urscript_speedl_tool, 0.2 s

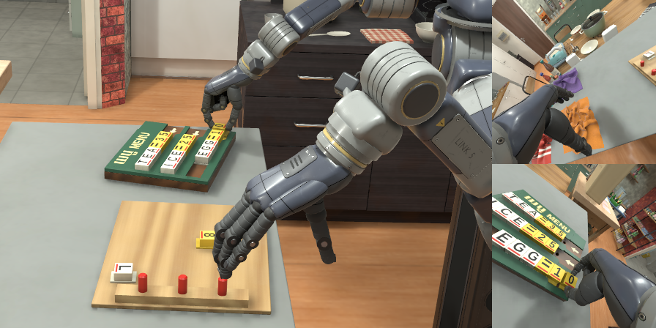R -23 672 1687, -1 100 0, -98 -1 19, 13, tips 16 27 124, 16 65 125, 7 45 62, -10 42 56, -22 42 51. L 58 468 787, 0 100 0, 99 0 14, 96, tips 15 12 123, 21 -106 124, 4 -106 125, -13 -107 122, -28 -104 102. Base. Camera 716, 2 41 91, 100 -5 0

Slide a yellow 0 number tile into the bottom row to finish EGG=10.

speedl(in_tool([0.023, -0.006, 0.008, 0.00, 0.00, 0.00]), a=5) # right
rq_move(255) # right
set_thumb([0.000, 0.000, 0.000]) # right
set_index([0.000, 0.000, 0.000]) # right
set_middle([0.000, 0.000, 0.000]) # right
set_ring([0.000, 0.000, 0.000]) # right
set_little([0.000, 0.000, 0.000]) # right
speedl(in_tool([0.000, 0.000, 0.000, 0.00, 0.00, 0.00]), a=5) # left
rq_move(0) # left
set_thumb([0.000, 0.000, 0.000]) # left
set_index([0.000, 0.000, 0.000]) # left
set_middle([0.000, 0.000, 0.000]) # left
set_ring([0.000, 0.000, 0.000]) # left
set_little([0.000, 0.000, 0.000]) # left
set_base([0.000, 0.000, 0.00])
